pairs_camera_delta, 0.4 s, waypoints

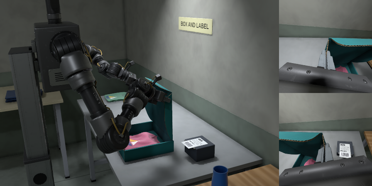R 141 35 1444, 69 28 67, 64 20 -74, 2. L 35 -44 1711, 89 43 17, 4 30 -95, 2. Base. Camera 781, -4 -95 -30

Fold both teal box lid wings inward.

R: position x=-4 y=-2 z=+6 rotation rx=+0.8 ry=+7.6 rz=+2.8 grip=-2 | L: position x=+2 y=+0 z=-6 rotation rx=-0.2 ry=-7.4 rz=-2.7 grip=-1 | base forward=+0 left=+0 turn_left=+0.0
